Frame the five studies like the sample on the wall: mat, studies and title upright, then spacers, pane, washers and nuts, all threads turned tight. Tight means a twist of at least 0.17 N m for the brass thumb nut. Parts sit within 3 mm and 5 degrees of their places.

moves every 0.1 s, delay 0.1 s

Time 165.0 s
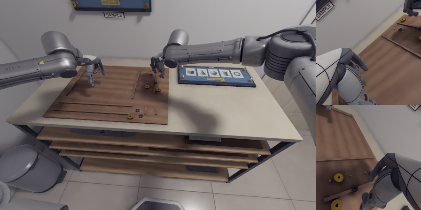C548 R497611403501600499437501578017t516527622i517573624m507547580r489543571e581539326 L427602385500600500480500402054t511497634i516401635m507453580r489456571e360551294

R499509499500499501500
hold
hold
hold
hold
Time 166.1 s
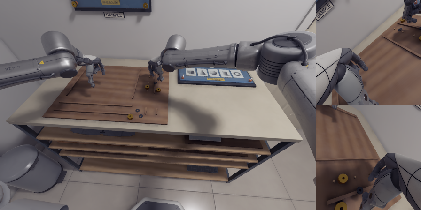C548 R496615403500600500436500577017t516527622i518574623m507547580r489544571e579543327 L427602385500600500480500402054t511497634i516401635m507453580r489456571e360551294

R498504497501500500500
R496510496e495506501
R497516496e494510502
R499517498t500502500i500499500e494511501
R501514498t501505500i500495500e496512501
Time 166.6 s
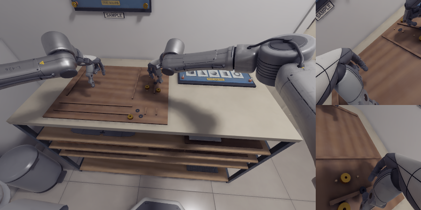C548 R495619402500600500436500577017t516527622i518574623m507547580r489544571e578545327 L427602385500600500480500402054t511497634i516401635m507453580r489456571e360551295

R501507499t502508500i501492500e496507501
Rt501507500i501492500e496503501
Rt500504499i500497499m500500499r500500499
Rt500501500i500499500m500501500r500500499
Rt500503500i500497500r500499500
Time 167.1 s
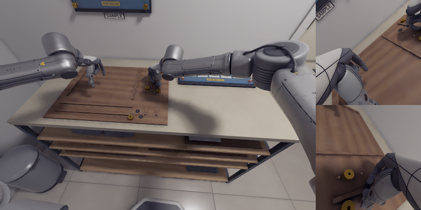C548 R495624402500600500436500577005t517535622i518566623m507547580r489544571e577548327 L427603385500600500480500402054t511497634i516401635m507453580r489456571e360552295

Rt500502500i500498500r500500501
Rt500505499i501495498m500500497r500501497
Rr500500497
Rt501505498i501495498m500500497r500500497
R501498499m500500497r500500497 L501499498500501500500t501498500i500503500
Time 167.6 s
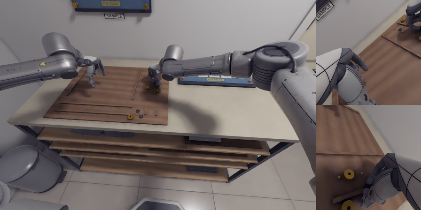C548 R495624402500600500436500577004t517536622i519565624m507547578r489544569e577548327 L427603385500600500480500402054t511497634i516401635m507453580r489456571e360552294

R501490499m500500497r500500497 L505499496500503500500t501494499i500507498
R502480499m500500497r500500497 L511499492500506500500t502491496i500510495
R510468498500502500500m500500497r500501497 L519500486500511500500t503490492i500510491
R522462498500504500500 L527501482500515500500t503490490i500509490
R538469499500506500500m500500497r500501498e528479491 L531502479500517500500t502490492i500509493
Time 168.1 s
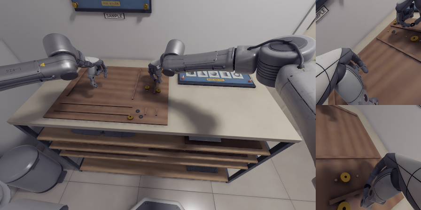C548 R497617402500600500437500577004t517536622i519565624m507548573r489544565e579544327 L431604382500600500471500404039t513488630i517412630m507453580r489456571e360552294

R551484499500508500500e533485489 L533502478500518500500t502490496i501510497
R557494499500509500500m500501498r500501499 L533502478500519500500i500504500
R558497500500509500500 L532502478500519499500i501505500
R558499500499509500500 L532502478500519499500t500497500i500503500
R557500499499509500500 L532502478500519500500t498507503i500501500
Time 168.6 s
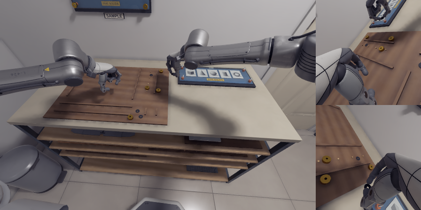C548 R522608403500600501448499586004t517536622i519565624m507548570r489546562e598537320 L447605371500600501441500419021t515475622i517423624m507453580r489456571e361553297

R557500499500509500500e529497483 L533502477499519500500t500500499i501506499m500500498r500500499
R558499499500509500500 L532502478499518500500t500497499i500501500m500500501r500500501
R558499499500509500500 L532503478500518499500i500501500m500500501r500501500
R557500499500509500500 L532504478500519499500t500493499i500503499m500500498r500500498
R557499500500509500500e520498484 L530513479500518500500t500499500i500499500m500499500r500501500e516509517
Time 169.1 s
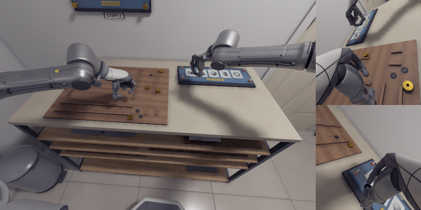C548 R552608403500600501463499593004t517536622i519565624m507548570r489546562e615536310 L464607360500600501417500444018t516474622i518427623m507453580r489456571e366556303

R557499500500509499500e518496484 L526521482500515500500m500500501r500500501
R557499499500510499500e516499486 L516522488500509500500t500501500m500500502
R557500499499510500500e515501486 L506519494
R557499500500509500500e513500487 L501510498
R556498500500509500500
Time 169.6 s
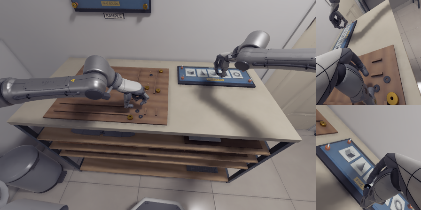C548 R583608403500600500480500598004t517536622i519565624m507548570r489546562e626535300 L475616353500600501407500464016t516472622i518426623m507453580r489457571e371562308

R557499499500509499500
R557499499500509499500
R556499499500509500500
R556498500500510500500e504502495
R555499500500510499500e501501498
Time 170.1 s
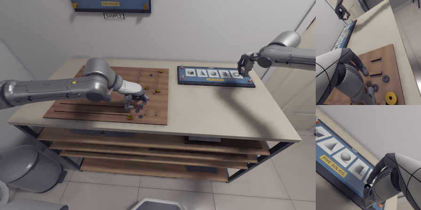C548 R613608404500600500497500600004t517536622i519565624m507548570r489546562e632535293 L475617353500600500407500463016t516472622i518426623m507453580r489457571e371563308

R552498500501509499500
R540499499500506499500
R526499499500504499500 L500499499500501500500
R511498499
hold
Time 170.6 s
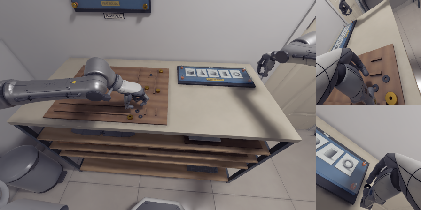C548 R637608404500600500510500599004t517536622i519565624m507548570r489546562e633537292 L475617353500600501407500464016t516472622i518426623m507453580r489457571e371563308

hold
R499499499
hold
hold
R498499499 L499500499
R497499499
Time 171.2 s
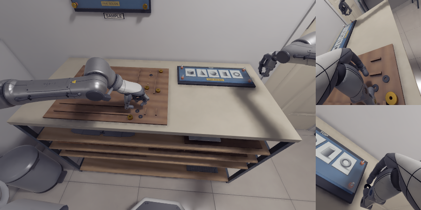C548 R638608404501600500511500599004t517536622i519565624m507548570r489546562e634537292 L475617353500600500407500464016t516472622i518426623m507453580r489457571e371563308

hold
hold
hold
L499505500
L498512501
L498516501
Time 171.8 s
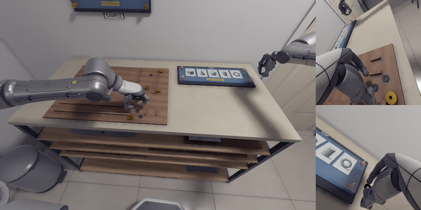C548 R637608404501600500511500599004t517536622i519565624m507548570r489546562e633537292 L475618353500600500407500464016t516472622i518426623m507453580r489457571e371563308

L499517500500499499500t500499500i500501500
L500513499t501495500i501505500
L499507499500500500500t501492500i501508500
L499503499t502490500i501510500
Lt500498499i500502499m500500499r500500499
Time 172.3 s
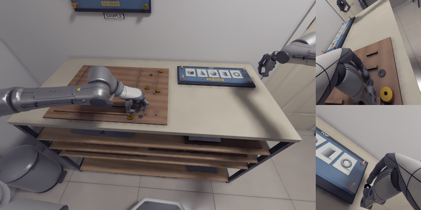C548 R637608404501600500511500599004t517536622i519565624m507548570r489546562e634537292 L474626353500600500407500464010t517468622i518430623m507453580r489457571e371568307

Lt500496499i500505499m500500497r500500497
Lt500496499m500500496
Lr500500497
Lt500496499i501504499m500500497r500500497
Lt500496499m500500497r500500497
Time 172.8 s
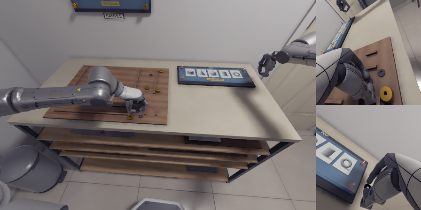C548 R637608404501600500511500599004t517536622i519565624m507548570r489546562e633537292 L474626354500600500407500464004t517464622i518434623m507453577r489457568e371568307

Lt500496499m500500497r500500497
R498499499 L499499499t500496499m500500497r500499497
R495499501 L499492499
R491500503500499500500 L500482500t500495499i500504499m500500497r500499498
R485504506500498500500 L505468504500498500500
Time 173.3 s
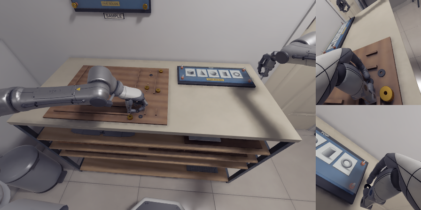C548 R637608405501600500511500599004t517536622i519565624m507548570r489546562e633537292 L474625353500600500407500464004t517464622i519435623m507453572r489456564e371567307

R482509507500497500500 L511459509500495500500t500495498i500505498m500499498r500499499
R487511505 L522465520500491500500i501505498
R495510501 L532477531500487500500t500497499i500504499m500500501r500499500
R499506500 L537489536500484500500m500500502r500500502
L539496538500482500500m500500503
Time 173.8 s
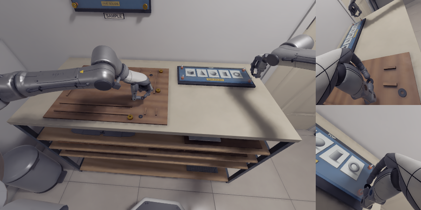C548 R631613408501600500507500600004t517536622i519565624m507548570r489546562e631540296 L483609362500600499412500452004t517463622i518435624m507452570r489455562e379562316

L539499538501482500500i501504498
R499498498 L539499538501483500500t500495499i501505498m500500501
L539499538502483500500m500500499
L539500538502482500500t501494498i501506497r500500499
L539500538502482500500m500500498r500500498e556501519
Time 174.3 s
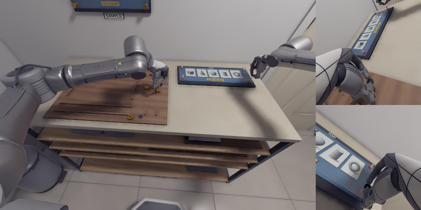C548 R631613407501600500507500600004t517536622i519565624m507548570r489546562e631540296 L503608383500600499431499427004t517463623i519435624m507452572r489455564e404568331

L539500538501482500500
L539500538501483500500
L538501538502483500500
L537503537502483500500
L534507533502484500500
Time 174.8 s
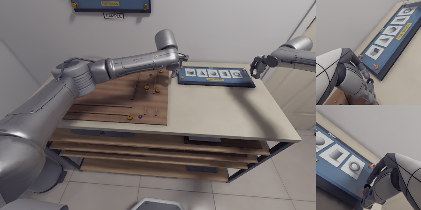C548 R631614407501600500507500600004t517536622i519565624m507548570r489546562e631540295 L524608403500600498458498409004t517463623i518435624m507452570r489455562e434567339

L523511523502489500500
L511513511502494500500
L502509504
Lt500495498i501505498
Lt500497499m500500501r500500501
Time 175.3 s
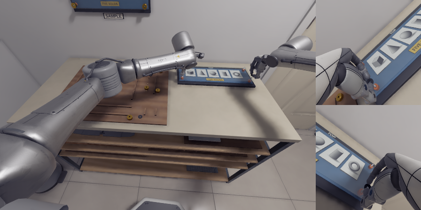C548 R630614407500600500507500600004t517536622i519565624m507548570r489546562e630540295 L535613414500600499474499404004t517463623i518435624m507452570r489455562e454567338

hold
L499499499501500500500t500496499i500504498m500500502r500500502
Lm500500502
hold
hold
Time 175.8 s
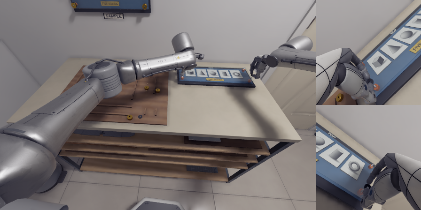C548 R630614407500600500507500600004t517536622i519565624m507548570r489546562e630540295 L535613414500600500474500404004t517464623i518435624m507452572r489455564e454568338

hold
hold
R498498498 L498499498
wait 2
R499498499
R499498499
R499500499 L499500500
R499503500 L499503501
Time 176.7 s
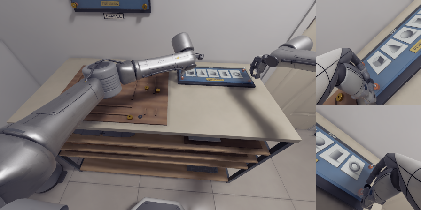C548 R630613407500600500507500600004t517536622i519565624m507548570r489546562e630540295 L534614414500600500474500404004t517463623i518435624m507452573r489455564e454568338

R499506500500500501500 L499505500
R499506499 L499506500
R500506498 L499506499
R499505498 L499505498
R499505499e495504505 L499506498
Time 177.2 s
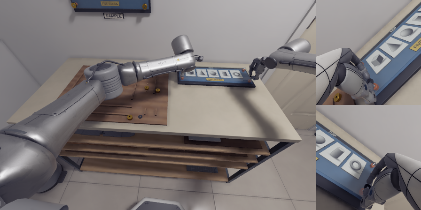C548 R631617408499600500507500600004t517536622i519565624m507548570r489546562e630542296 L535616415500600500474500404004t517463623i518435624m507452573r489455564e455569337

R498505499e495503506 L499508499
R498505499t501502500i500497499 L498509499499500500500t500499500i500502499
R499505499t500499500i500499500 L498505500t500502501i500499501m500500501r500500501
R499502499i500501500 L499502499t499505500i499496501m500500502r500501502
Lt499504500i499496500
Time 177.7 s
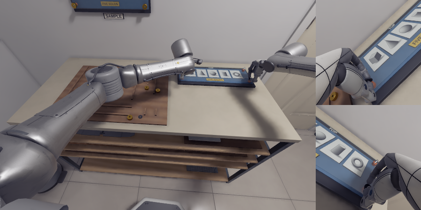C548 R631620408499600500507500600005t517536622i518565624m507548570r489546562e629543297 L535620415500600500474500404001t518462622i519436623m507452573r489455565e455571337

Rt500499500i500502500 Lt499503500i499496501
Rt499495500i499505500m500499505r500499504 Lt499503500i499496500
Rt499494500i499505500m500499507r500499506 Lt499505500i499493501m500500502r500500501
Ri499504500m500499508r500498507 Li499492501r500501503
Rm500500505r500499505 Li499493501m500500502r500501504
